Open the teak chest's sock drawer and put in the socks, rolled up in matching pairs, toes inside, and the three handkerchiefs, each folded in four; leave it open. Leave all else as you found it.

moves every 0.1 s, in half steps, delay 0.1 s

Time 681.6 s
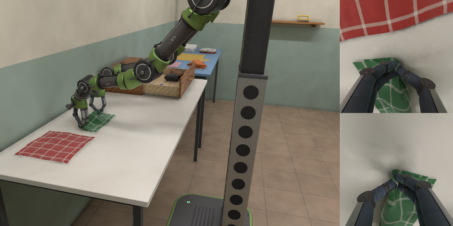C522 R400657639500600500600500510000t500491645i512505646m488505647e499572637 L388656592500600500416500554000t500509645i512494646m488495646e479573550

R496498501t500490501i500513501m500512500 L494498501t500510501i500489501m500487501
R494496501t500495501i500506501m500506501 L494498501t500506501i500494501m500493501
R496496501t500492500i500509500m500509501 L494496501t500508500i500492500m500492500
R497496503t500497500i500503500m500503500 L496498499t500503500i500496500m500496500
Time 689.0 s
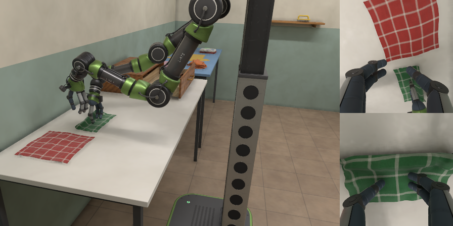C522 R402658613500600501523499597049t500467646i512533647m488533647e487569632 L396623560500600501419500558042t500530646i512471647m488471647e492593534

hold
hold
hold
R504496501
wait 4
R504500501
R504502501
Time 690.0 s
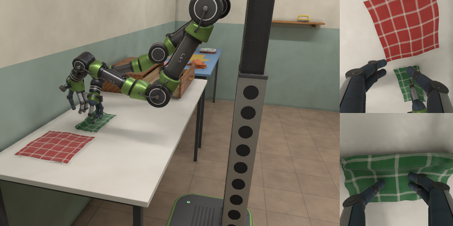C522 R402658613500600501523499597049t500467646i512533647m488533647e487569632 L396623560500600501419500558042t500530646i512471647m488471647e492593534

R504504501
R504504501
R506504501
R504504499t500506500i500495500m500495500
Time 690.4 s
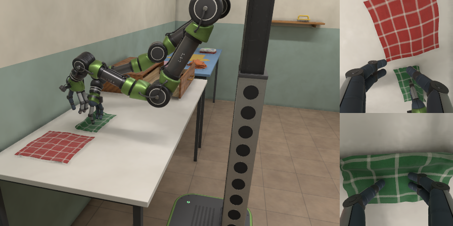C522 R402659613500600500523500597049t500467646i512533647m488533647e486568632 L396623560500600501419500558042t500530646i512471647m488471647e492593534

hold
Ri500494500m500494500
R507502502t500506500i500494500m500494500
Rt500506500i500494500m500494500
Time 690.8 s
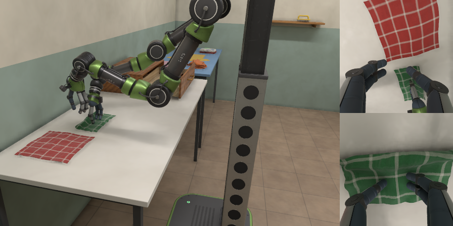C522 R402659613500600500523500597040t500471646i512528647m488528647e484566632 L396623560500600501419500558042t500530646i512471647m488471647e492593534

R509502502t500506500i500494500m500494500
Rt500506500i500494500m500494500
Rt500506500i500494500m500494500
Rt500506500i500494500m500494500
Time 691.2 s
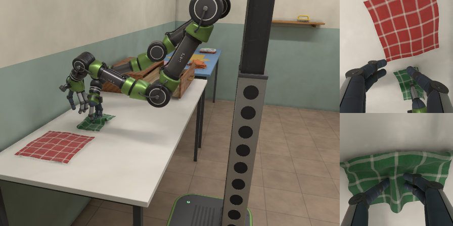C522 R402659613500600500523500597027t500478646i512522647m488522647e485567632 L396623560500600501419500558042t500530646i512471647m488471647e492593534

Rt500506500i500494500m500494500
Rt500506500i500494500m500494500
Rt500506500i500494500m500494500
Rt500506500i500494500m500495500
